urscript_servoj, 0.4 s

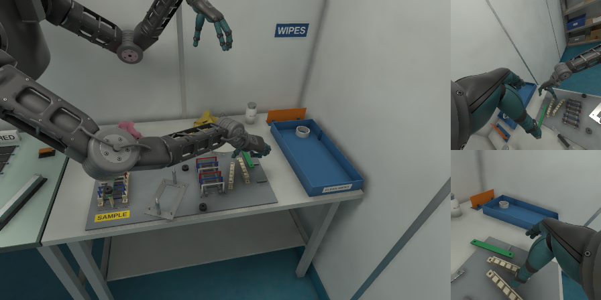R joints 46 19 -57 60 40 -38 42, 688 -87 931, 2 35 -94, 100 1 3, 96, tips 15 -12 123, 23 106 124, 6 106 125, -10 40 66. L joints 46 15 -18 104 49 -98 -1, 567 96 1271, 1 -15 -99, -74 66 -10, 96, tips 15 12 123, 21 -106 124, 4 -106 125, -13 -107 122. Torso joints 520. Base. Camera 406 -808 1568, 20 75 -63, 98 -21 5
servoj([0.7968, 0.3383, -1.0035, 1.0433, 0.6928, -0.6608, 0.7366]) # right
rq_move(0) # right
set_thumb([0.015, -0.012, 0.123]) # right
set_index([0.023, 0.106, 0.124]) # right
set_middle([0.006, 0.106, 0.125]) # right
set_ring([-0.010, 0.040, 0.066]) # right
servoj([0.8004, 0.2627, -0.3135, 1.8205, 0.8502, -1.7150, -0.0127]) # left
rq_move(0) # left
set_thumb([0.015, 0.012, 0.123]) # left
set_index([0.021, -0.106, 0.124]) # left
set_middle([0.004, -0.106, 0.125]) # left
set_ring([-0.013, -0.107, 0.122]) # left
set_torso([0.520])
set_base([0.000, 0.000, 0.0000])

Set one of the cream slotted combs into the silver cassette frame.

servoj([0.7871, 0.3230, -1.0052, 1.0010, 0.7068, -0.6325, 0.7128]) # right
rq_move(56) # right
set_thumb([0.015, 0.003, 0.125]) # right
set_index([0.024, 0.089, 0.125]) # right
set_middle([0.006, 0.092, 0.125]) # right
